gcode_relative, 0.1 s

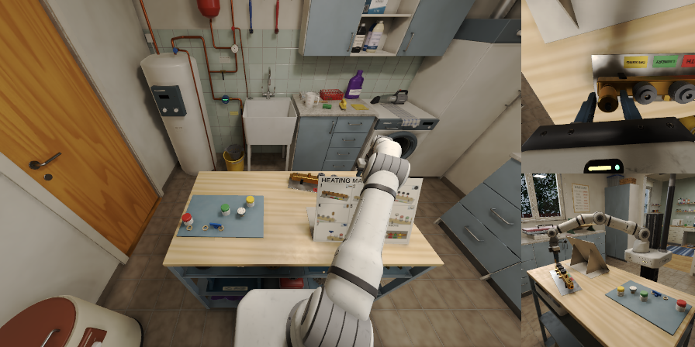R 682 -395 102, 0 0 -100, 17 99 0, 41. Base. Head 0 42. Camera 7 150 753, 74 0 -67, 0 -100 0

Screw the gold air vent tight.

G91 G1 X0.0 Y0.0 Z0.0 A0.0 B0.0 C1.5 S45.9
